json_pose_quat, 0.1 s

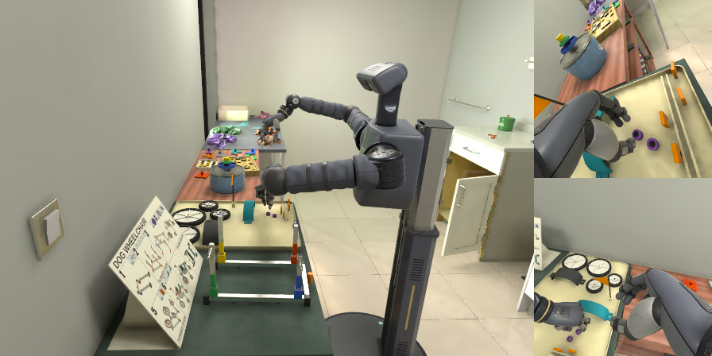R 511 -331 1126, -5 50 -87, 100 9 0, 27, tips 15 25 125, 24 68 125, 6 67 125, -10 40 66, -22 39 60. L 488 -182 859, 0 0 -100, -52 85 0, 26, tips 15 -26 125, 24 -68 126, 6 -67 125, -10 -40 66, -21 -39 59. Base. Camera 253 1254 1523, 16 -93 -35, -99 -17 1
{"right": {"position": [0.511, -0.331, 1.126], "rotation": [0.192, -0.652, -0.713, -0.174], "gripper": 0.027, "thumb": [0.015, 0.025, 0.125], "index": [0.024, 0.068, 0.125], "middle": [0.006, 0.067, 0.125], "ring": [-0.010, 0.040, 0.066], "little": [-0.022, 0.039, 0.060]}, "left": {"position": [0.488, -0.182, 0.859], "rotation": [0.002, 0.270, -0.963, 0.000], "gripper": 0.026, "thumb": [0.015, -0.026, 0.125], "index": [0.024, -0.068, 0.126], "middle": [0.006, -0.067, 0.125], "ring": [-0.010, -0.040, 0.066], "little": [-0.021, -0.039, 0.059]}, "base": [0.000, 0.000, 0.000]}

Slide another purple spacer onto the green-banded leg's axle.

{"right": {"position": [0.510, -0.331, 1.126], "gripper": 0.028, "little": [-0.021, 0.039, 0.060]}, "left": {"position": [0.488, -0.182, 0.854], "ring": [-0.010, -0.041, 0.066]}}
